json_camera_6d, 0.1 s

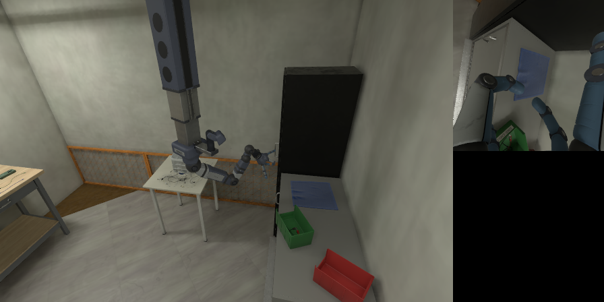R 347 106 1775, 73 46 50, 59 -6 -80, 23, tips 0 -20 133, 115 0 129, 0 19 133, -113 0 131. Base. Camera 2142, -6 -86 -50
{"arm": {"position": [0.347, 0.106, 1.775], "rotation": [0.344, -0.885, 0.313, 0.591, -0.055, -0.805], "gripper": 0.023, "thumb": [0.000, -0.020, 0.133], "index": [0.115, 0.000, 0.129], "middle": [0.000, 0.019, 0.133], "ring": [-0.113, 0.000, 0.131]}, "base": [0.000, 0.000, 0.000]}

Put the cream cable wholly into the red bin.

{"arm": {"position": [0.347, 0.106, 1.775], "rotation": [0.343, -0.886, 0.313, 0.591, -0.055, -0.805], "gripper": 0.023, "thumb": [0.000, -0.020, 0.133], "index": [0.115, 0.000, 0.129], "middle": [0.000, 0.020, 0.133], "ring": [-0.115, 0.000, 0.129]}, "base": [0.001, 0.001, 0.010]}
